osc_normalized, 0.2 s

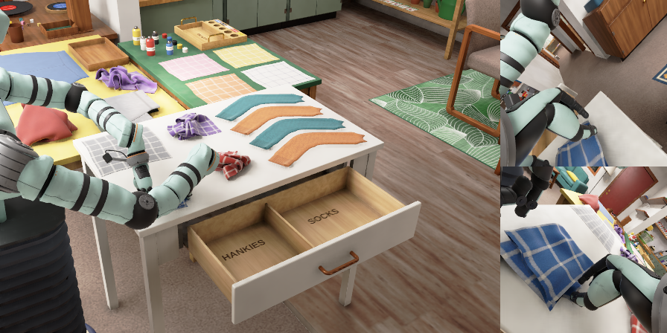R 545 -80 862, 0 0 -100, -2 100 0, 8, tips 13 25 104, 13 54 105, 6 37 62. L 406 -98 890, 0 0 -100, -2 100 0, 8, tips 12 -25 105, 13 -54 105, 6 -37 62. Base. Camera -6 -1325 1853, 45 71 -55, 85 -52 2

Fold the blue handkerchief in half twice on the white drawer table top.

[0.000, 0.000, 0.000, 0.000, 0.000, 0.000, 0.77, 0.000, 0.000, 0.000, 0.000, 0.000, 0.000, 0.000, 0.000, 0.000, 0.001, 0.009, 0.002, -0.017, -0.018, 0.021, 0.79, 0.000, 0.000, 0.000, 0.000, 0.000, 0.000, 0.000, 0.000, 0.000, 0.000, 0.000, 0.000]
